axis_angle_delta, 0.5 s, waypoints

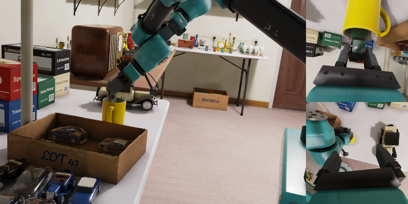R 622 -286 1053, 57 42 -71, 56 -83 -4, 94. L 709 -132 879, 67 22 -71, -32 95 0, 41. Camera 193 904 1135, 33 -91 -25, -93 -36 9

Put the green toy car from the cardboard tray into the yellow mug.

left position: 0.0 0.0 -2.6; gripper: 3.4
